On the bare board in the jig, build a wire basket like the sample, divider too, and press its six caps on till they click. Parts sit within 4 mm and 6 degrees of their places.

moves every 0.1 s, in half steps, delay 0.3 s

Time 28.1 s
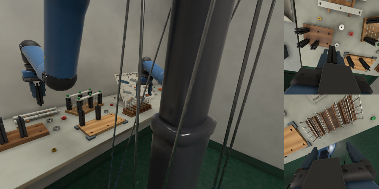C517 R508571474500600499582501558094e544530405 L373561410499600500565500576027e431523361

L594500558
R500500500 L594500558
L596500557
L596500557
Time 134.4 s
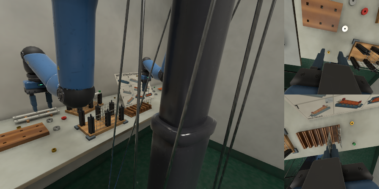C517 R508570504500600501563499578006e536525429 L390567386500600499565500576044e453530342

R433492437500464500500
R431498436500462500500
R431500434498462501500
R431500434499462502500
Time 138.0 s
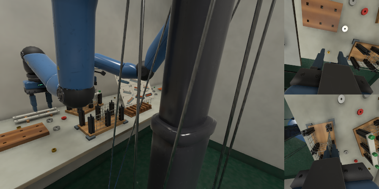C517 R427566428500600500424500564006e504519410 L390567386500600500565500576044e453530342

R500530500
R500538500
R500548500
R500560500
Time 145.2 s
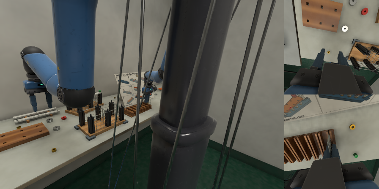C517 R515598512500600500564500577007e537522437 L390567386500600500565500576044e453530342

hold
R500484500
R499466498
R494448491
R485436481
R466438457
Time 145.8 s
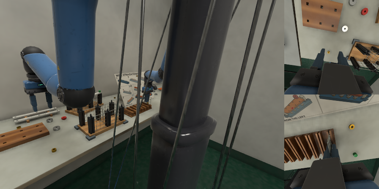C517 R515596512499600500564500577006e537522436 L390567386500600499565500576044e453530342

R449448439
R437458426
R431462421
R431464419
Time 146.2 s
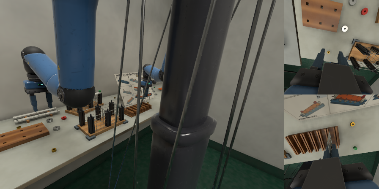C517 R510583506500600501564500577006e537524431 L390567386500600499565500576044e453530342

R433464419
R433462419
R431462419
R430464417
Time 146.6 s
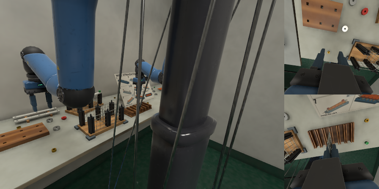C517 R497575491500600501564499577006e536527421 L390567386500600499565500576044e453530342

R430466417
R428472418499500502500
R428478416
R427486414
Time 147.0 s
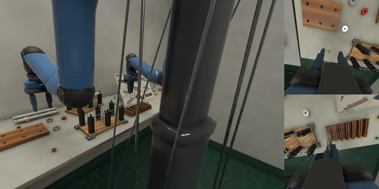C517 R482567473500600501564499577006e534528415 L390567386500600499565500576044e453530342

R425494414
R425500414
R425500414
R425500414
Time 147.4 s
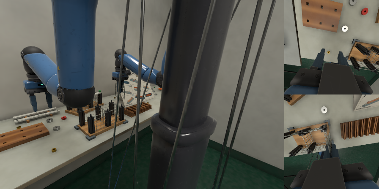C517 R465562452499600501564500577006e530528411 L390567386500600499565500576044e453530342

R427500414
R427500414
R428500416
R434502424
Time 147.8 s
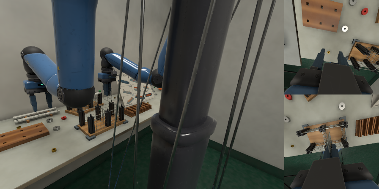C517 R449562434500600501564500577006e523527409 L390567386500600499565500576044e453530342

R444504436
R458506451
R470508465
R484510479
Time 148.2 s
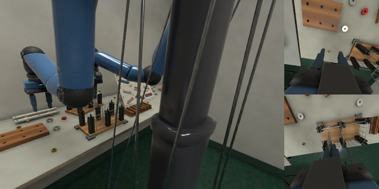C517 R434562416500600501564500577006e513523406 L390567386500600499565500576044e453530342

R493510489
R497508497
R500506500
hold
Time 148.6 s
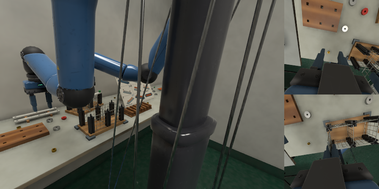C517 R429564410499600500564500577006e507521404 L390567386500600500565500576044e453530342

hold
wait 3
R500500500499500498500
R500502500
R500504500
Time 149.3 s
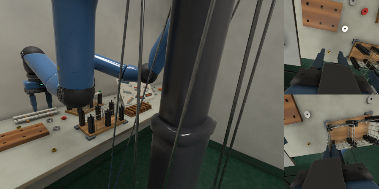C517 R428566410499600500564500577006e508521403 L390567386500600500565500576044e453530342

R500508500499502498500
R502514499
R502520499
R500526500
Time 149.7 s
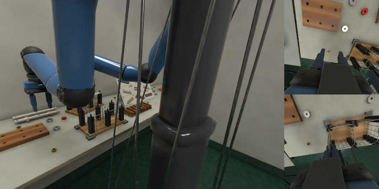C517 R428566410500600500564500577006e507521404 L390567386500600500565500576044e453530342

R500532500
R502540499
R500548500
R499560498
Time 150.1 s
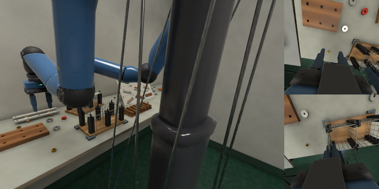C517 R428572410501600500565499576006e507521404 L390567386500600500565500576044e453530342

R500568500
R500564500
R500552500
R500536500
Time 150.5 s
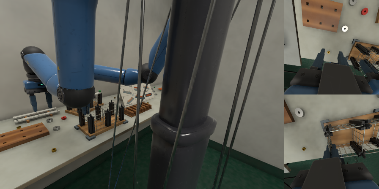C517 R429584409501600500565499576006e508521403 L390567386500600500565500576044e453530342

R500522500
R500512500
R502508499
hold
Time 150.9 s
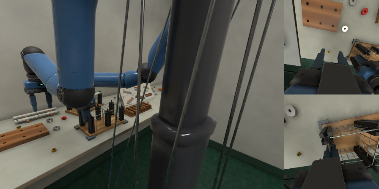C517 R429594409501600500565499576006e506521404 L390567386500600500565500576044e453530342

hold
R502508499499500498514
R502508499499500498513
R502508501
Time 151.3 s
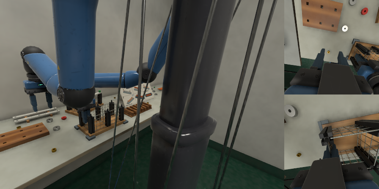C517 R428595409500600500565500576006e506520404 L390567386500600500565500576044e453530342

hold
hold
hold
hold
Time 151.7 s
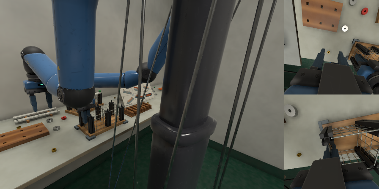C517 R428595409501600500565500576013e506520404 L390567386500600500565500576044e453530342

hold
R502482499
R500462500
R500440500
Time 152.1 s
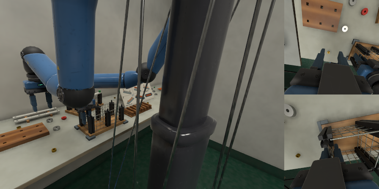C517 R428596410501600500565499576019e506520404 L390567386500600499565500576044e453530342

R500426500
R500432500501500502500
R502446499
R502458499
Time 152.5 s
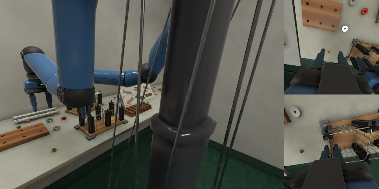C517 R428586410501600500565500576019e507521404 L390567386500600500565500576044e453530342

R500468500
R500478500
R500488500
hold
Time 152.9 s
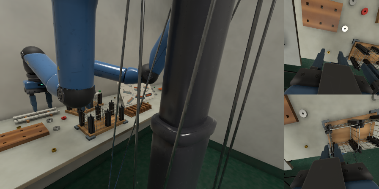C517 R429574410500600500565500576019e508522403 L390567386500600500565500576044e453530342

R500498500
hold
hold
B500500499
B502501492
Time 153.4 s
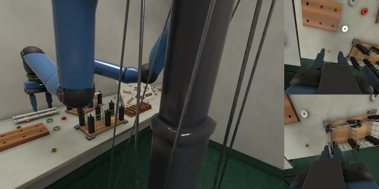C517 R428572410500600500565500576019e508521403 L390567386500600500565500576044e453530342

B505503480
B509506466
B513508453
B516509442
B518510434
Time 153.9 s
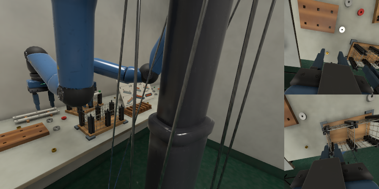C517 R430572413500600500568500573019e508521404 L391567392500600500568500573044e452530345

B518511430
B519511428
B518510429
B517510435
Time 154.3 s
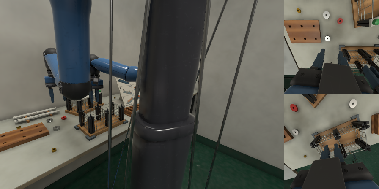C517 R434572432500600500580500560019e510521408 L392568418500600500580500560044e445530359

B515509443
B513507453
B509505466
B505503481
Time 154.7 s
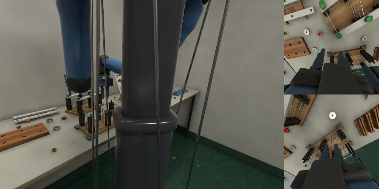C517 R445572451500600500591500542019e514521412 L400567446500600499591500542044e439530378

hold
hold
hold
hold
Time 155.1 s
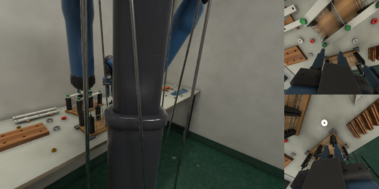C517 R450572459500600499594500534019e516521413 L405568458500600499594501534044e438530388

hold
hold
hold
hold
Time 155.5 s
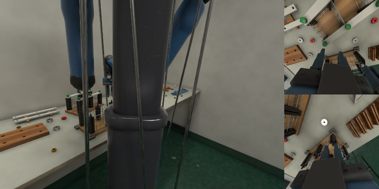C517 R450572458500600500594500534019e516521413 L405567457500600500594500534044e438530388

hold
R499496498 L493500498500494500495
R500492500 L485500498500486500500
R503486503 L473502499502476499500
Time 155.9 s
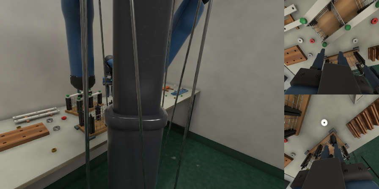C517 R450572458500600500594500534019e516521413 L405567457500600500594500534044e438530388

R508482506 L464502497502466501500
R517484510 L462502496502464501500
R526488518 L461502494502464501500
R538492527 L461502494502462501500
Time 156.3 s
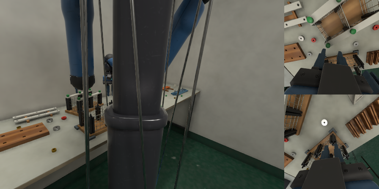C517 R450570459500600500594500534019e516521414 L401568457500600500589500546039e437530388

R548494533 L460502496502462501500
R548498533 L460502498501462502500
R541500530 L460502496500462500500
R533500524 L459502494502464499500
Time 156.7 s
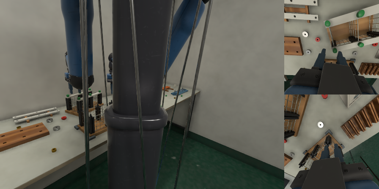C517 R456568463500600500594500534019e518522414 L393568456499600502574499567039e436530390

R526500518502500499500 L459502494502464501500
R518500512 L461502494502462501500
R512500507 L460502496502462501500
L460500496502464501500
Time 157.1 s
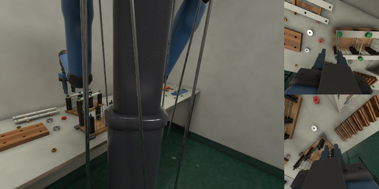C517 R465567469500600500594500534019e522523415 L384569455499600502552499585039e433529392

L462502496502464501500
L459502494502462501500
L459504494501462502500
L459508494502464501500
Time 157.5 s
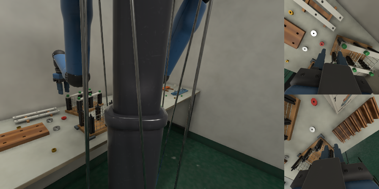C517 R468567471500600500594500534019e524523415 L375569454497600504526497597039e429529395

L462514496502464499500
L462522496502462499500
L460530496504464501500
L460532496504464501500
